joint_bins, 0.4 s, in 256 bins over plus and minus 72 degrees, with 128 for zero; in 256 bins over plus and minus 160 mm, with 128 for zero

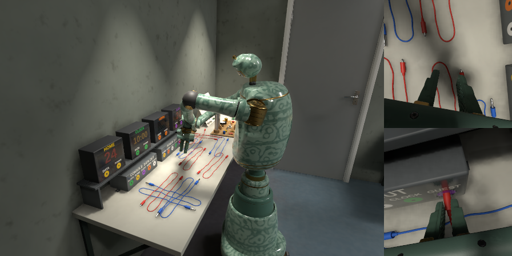R joints 60 49 -85 100 44 -73 101, 545 -278 52, 59 -12 -80, -20 -98 0, 11. L joints 109 0 -129 91 115 -74 164, 462 41 130, 14 22 -97, 83 -56 0, 30. Torso joints 351. Base. Camera 148 1291 753, 19 -92 -34, -98 -19 -2

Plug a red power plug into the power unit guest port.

130 126 126 123 129 132 126 0 127 128 128 127 128 128 127 70 129 128 128 128
